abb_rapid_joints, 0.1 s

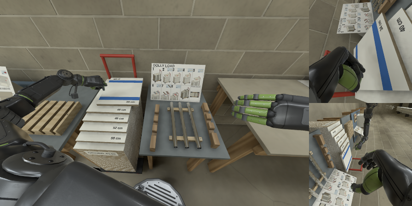R joints 95 82 -78 127 139 -46 -96, 383 -163 385, 64 45 -63, -44 88 17, 57, tips 15 11 124, 21 83 125, 3 82 126, -12 82 122, -28 84 110. L joints 29 80 -31 71 125 -48 -93, 505 565 183, 46 18 -87, -60 79 -15, 0, tips 21 -44 80, 18 -47 124, 6 -43 75, -10 -40 66, -23 -39 60. Torso joints 362. Base. Head 21 46. Camera 96 30 633, 65 25 -72, 35 -94 0
T_ROB_R: MoveAbsJ [95.0,81.9,-77.8,126.5,138.7,-46.4,-96.2], vmax, fine, tool0;
T_ROB_R: g_MoveTo 56.7;
T_ROB_R: Set_thumb [15.5,10.7,124.3];
T_ROB_R: Set_index [21.3,82.6,125.4];
T_ROB_R: Set_middle [3.4,82.0,125.8];
T_ROB_R: Set_ring [-12.4,82.4,121.8];
T_ROB_R: Set_little [-27.6,84.4,109.5];
T_ROB_L: MoveAbsJ [28.6,80.2,-31.0,70.6,124.7,-48.2,-93.1], vmax, fine, tool0;
T_ROB_L: g_MoveTo 0.0;
T_ROB_L: Set_thumb [20.8,-44.1,80.2];
T_ROB_L: Set_index [17.6,-46.5,124.1];
T_ROB_L: Set_middle [5.8,-43.2,74.8];
T_ROB_L: Set_ring [-10.1,-40.5,66.2];
T_ROB_L: Set_little [-22.6,-38.8,59.7];
Set_torso [362.4];
Set_base [0.0,0.0,0.0];
Set_head [20.7,45.8];

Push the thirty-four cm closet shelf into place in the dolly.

T_ROB_R: MoveAbsJ [95.0,81.9,-77.8,126.5,138.8,-46.4,-96.2], vmax, fine, tool0;
T_ROB_R: g_MoveTo 56.9;
T_ROB_R: Set_thumb [15.6,10.2,124.5];
T_ROB_R: Set_middle [3.4,82.2,125.8];
T_ROB_R: Set_ring [-12.3,82.6,121.8];
T_ROB_R: Set_little [-27.1,83.8,109.5];
T_ROB_L: MoveAbsJ [36.9,74.6,-34.8,74.8,109.2,-49.2,-84.1], vmax, fine, tool0;
T_ROB_L: Set_thumb [20.8,-44.2,79.8];
T_ROB_L: Set_index [17.4,-47.4,124.8];
T_ROB_L: Set_middle [5.8,-43.2,74.7];
T_ROB_L: Set_ring [-10.1,-40.6,66.5];
T_ROB_L: Set_little [-22.6,-38.8,59.6];
